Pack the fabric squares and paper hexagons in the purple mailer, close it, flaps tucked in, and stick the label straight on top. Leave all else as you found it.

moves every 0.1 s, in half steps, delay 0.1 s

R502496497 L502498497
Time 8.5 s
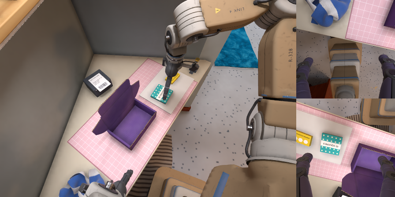C560 R523626342500600500466500406126t500426646i500574647e575540332 L478635238500600500534500594126t500575646i500426647e479553185

B500496497
B501486488
B502472476
B502459465
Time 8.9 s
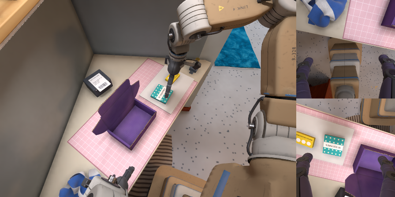C560 R527625345500600500464500407126t500426646i500574647e578541334 L480635243500600500536500593126t500575646i500426647e479553189

B502449456
B502443451
B502442450
B502447454
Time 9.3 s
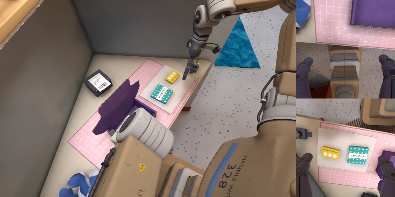C560 R553626370500600500452500412126t500426646i500574647e600541350 L493635274500600499548501588126t500575646i500426647e485553218

B501452458
B501463468
B501477480
hold
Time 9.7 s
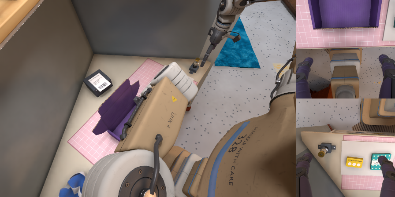C560 R577626386500600499443499418126t500426646i500574647e623540362 L507635298500600499557501582126t500575646i500426647e492553244

hold
hold
hold
hold
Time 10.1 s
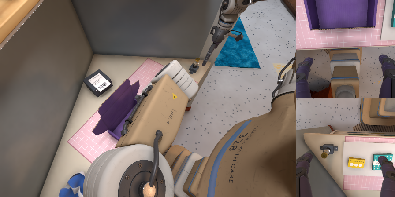C560 R578626386500600500442500418126t500426646i500574647e626540363 L507635298500600500558500582126t500575646i500426647e493553247

R504500501
hold
hold
hold
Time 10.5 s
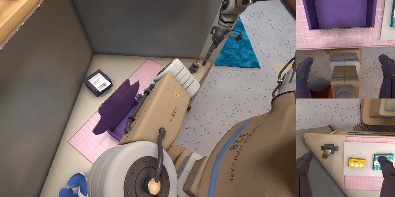C560 R578626387500600500442500418126t500426646i500574647e626541364 L507635299500600500558500582126t500575646i500426647e494553248

hold
hold
E512496
E538486
E570475
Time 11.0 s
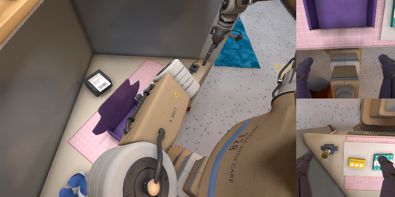C560 R578626387500600500442500418126t500426646i500574647e626541364 L507635299500600500558500582126t500575646i500426647e494553248

E594466
E598465
E581471
hold
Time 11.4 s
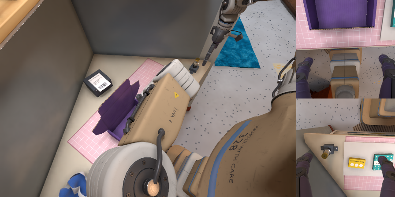C560 R578626387500600500442500418126t500426646i500574647e626541364 L507635299500600500558500582126t500575646i500426647e494553247

hold
hold
hold
hold
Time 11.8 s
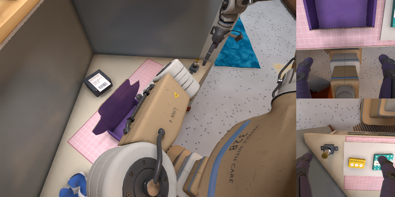C560 R578626387500600500442500418126t500426646i500574647e626541364 L507635299500600500558500582126t500575646i500426647e494553247

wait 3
R504498499500502500500
R510498501500506503500
R518500507501510504500
R527504510501516507500e530512498
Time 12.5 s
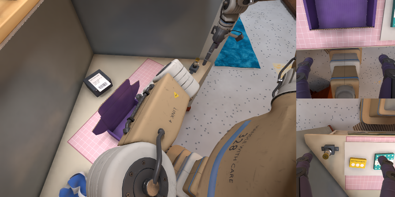C560 R579626387499600500440499420126t500426646i500574647e627541364 L507635299500600500558500582126t500575646i500426647e494553248

R533508510500520508500e538518498
R535514510499524510500e545526500
R535522507497526511500e550536501
R533532501494528514500e552546501
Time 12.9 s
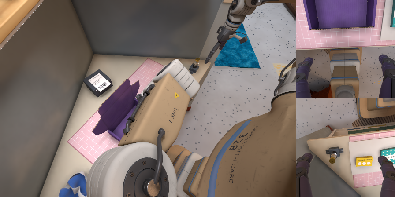C560 R586629390492600499429494430126t500426646i500574647e636545363 L507635299500600500558500582126t500575646i500426647e494553247

R525540494492528514500
R517550486489526514500
R501558476487524516500
R483564466485520518500e531588511
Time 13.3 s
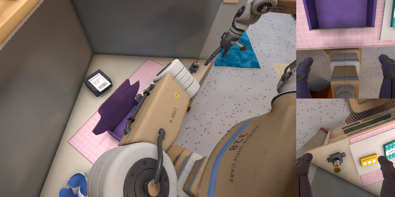C560 R590637390483598496419483444126t500426646i500574647e647557364 L507635299500600500558500582126t500575646i500426647e494553247

R462564456483514517500e514592517
R440562447483508514500e490592524
R423556438484502513500e472590528
R408548431484496513500e458590528
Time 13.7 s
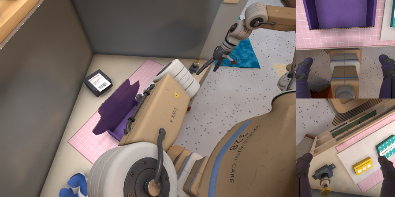C560 R580653380469594485417465457126t500426646i500574647e650575367 L507635299500600500558500582126t500575646i500426647e494553247

R398536424489490511500e441574531
R395522424494484509500e425556530
R395508424501480507500e410538532
R399500425506476506500e398520529
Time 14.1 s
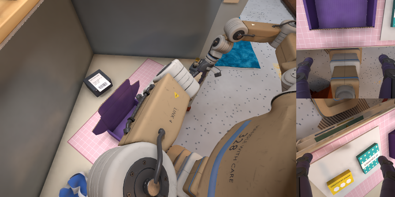C560 R558660365464590475423457453126t500426646i500574647e638590373 L507635299500600500558500582126t500575646i500426647e494553247

R411492434511476503500e398500523
R423486444517476500500e398484517
R436482456524476498500e401466512
R448480471527478498500e408456505
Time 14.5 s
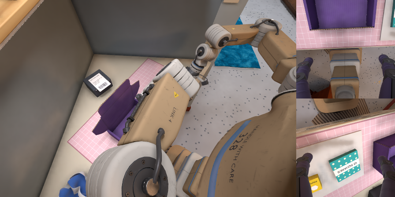C560 R540659352468592478433461436126t500426646i500574647e617591378 L507635299500600500558500582126t500575646i500426647e494553248

R458478483530482498500e419446499
R466474494533484498500e428442493
R473474504533486498500e436444488
R477472511531488500500e448440485
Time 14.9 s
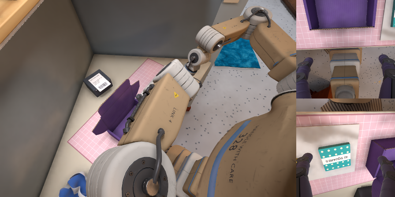C560 R532655351471595495443478421126t500426646i500574647e600581378 L507635299500600500558500582126t500575646i500426647e494553248

R485476516528492500500e456446482
R487474518525494500500e465452482
R492478517521496498500e474462486
R494482514517498500500e479474487
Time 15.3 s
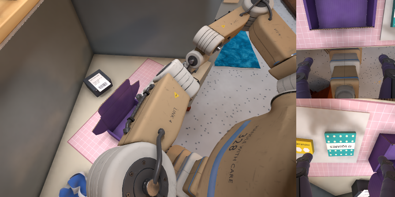C560 R528651355471595512447494415126t500426646i500574647e591569375 L507635299500600500558500582126t500575646i500426647e494553248

R496486507511498500500e486482492
hold
hold
hold
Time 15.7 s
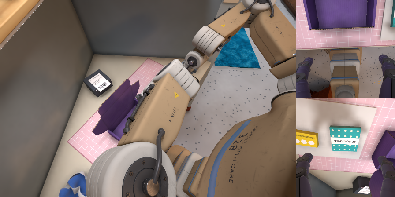C560 R527649357471594517448500414126t500426646i500574647e588564373 L507635299500600500558500582126t500575646i500426647e494553248

hold
hold
R503494494
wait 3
R493516501t500505500i500495500 L464504462511516506500t500491500i500510500e452484455
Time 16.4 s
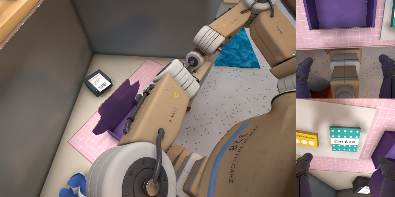C560 R528648357471594517448500414126t500426646i500574647e588564373 L507635299500600500558500582126t500575646i500426647e494553248

R487534507 L430510425521532510500t500488500i500512500e406476407
R482544507t500505500 L412512401525540511500t500489500i500511500
R482542507t500501501i500498501 L413512403526540511500t500492500i500511500
R487544510501500501500t500508502i500486503 L418514407524540513500t500493500i500511500
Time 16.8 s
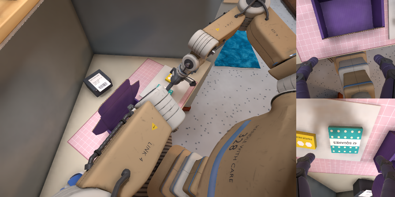C560 R526653358471594517448500414122t500430646i500569647e586568373 L498637290496599510569496572112t500565646i500436647e479549231

R489546511t500502501i500495501 L418514407524540513500t500494500i500511500
R486544511t500509502i500486503 L416514408524540513500t500494500i500511500
R484540510t500497498i500506498 L420514413523536511500t500494500i500511500
R490524504t500502500i500496500 L449508444514522508500t500493500i500511500
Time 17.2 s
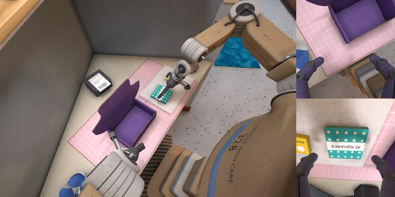C560 R522665361471594518448500414108t500435648i500560649e584575373 L477640269493594532589492544089t500555646i500450647e463554200

Rt500495498i500509497 L482502476504510504500t500492500i500511500
Lt500492500i500512500
Lt500492500i500511500
Lt500492500i500505500
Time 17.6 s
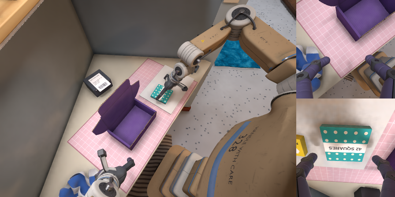C560 R520668361471594518448500414111t500435647i500562648e583578373 L471642262493592539594492534070t500548646i500461647e461559186

Lt500492500i500504500
L501494499t500489500
Lt500495499i500511498
Lt500496500i500501500
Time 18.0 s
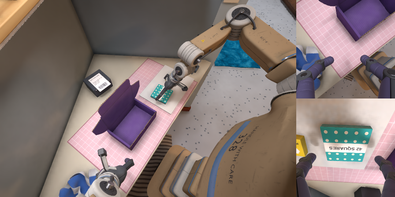C560 R520668362471594518448500414118t500433646i500567647e583578373 L471641262493592538594492534050t500536647i500469647e461559186

Lt500494499i500508498
Lt500497500i500496500
Li500497500
L503496497
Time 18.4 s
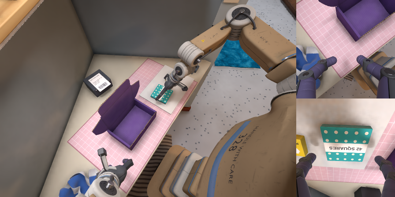C560 R520668362471594518448500414118t500433646i500567647e583578373 L471641262493592538594493534037t500529646i500475646e461559187

R501496499e494498497 Le500508497
Re496500499 L501496499e500512497
Re499508499 L501496499e503514497
R501494499e500512500 Le504512496
